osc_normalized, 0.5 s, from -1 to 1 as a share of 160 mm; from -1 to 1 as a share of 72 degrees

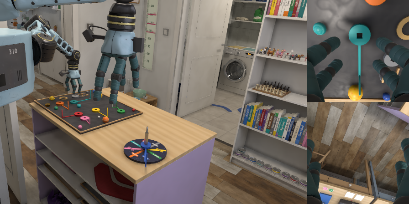R 561 -93 1219, 0 0 -100, 0 100 0, 112, tips 19 -66 131, 19 66 131, -19 66 131, -19 -66 131. L -94 683 879, 1 -1 -100, -90 43 -1, 46, tips 19 31 130, 19 -31 131, -19 -31 131, -19 31 131. Base. Camera 791 -602 1400, -25 90 -35, 95 30 9

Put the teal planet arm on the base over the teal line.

[-0.001, -0.001, -0.001, 0.000, 0.000, 0.000, -1.00, 0.000, 0.000, 0.000, 0.000, 0.000, 0.000, 0.000, 0.000, 0.000, 0.000, 0.000, 0.000, 0.000, -0.002, -0.003, 0.000, 0.000, 0.000, 0.16, 0.000, 0.000, 0.000, 0.000, 0.000, 0.000, 0.000, 0.000, 0.000, 0.000, 0.000, 0.000, 0.000, 0.000, 0.000]
